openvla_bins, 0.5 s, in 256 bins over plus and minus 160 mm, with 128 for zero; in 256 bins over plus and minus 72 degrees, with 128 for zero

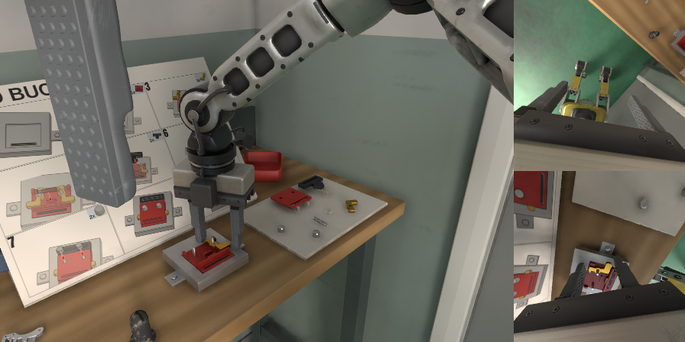R -60 103 584, 2 91 42, 95 11 -29, 51. L -79 22 75, 3 90 43, 45 -39 80, 110. Camera 369, -3 -91 -42

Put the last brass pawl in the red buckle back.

135 105 121 128 123 126 118 128 128 128 128 128 128 255
